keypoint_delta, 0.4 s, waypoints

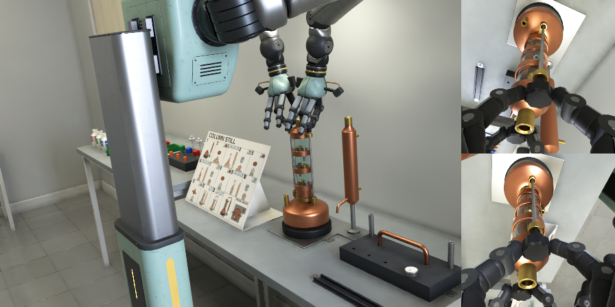R 201 310 1417, -18 98 10, -64 -4 -77, 24, tips 0 -24 144, 23 80 144, 0 18 145, -23 78 145. L 152 310 1495, 13 98 -17, 66 4 75, 24, tips 0 22 144, 23 -90 139, 0 -19 145, -23 -88 141. Base. Camera 674, -3 26 97, 99 11 0

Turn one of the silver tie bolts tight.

R481500488538499488535501557t500517494i500499501m500478491r500501500 L523499507458499454457500522t500486495i500506503m500524490r500505503 B500500500
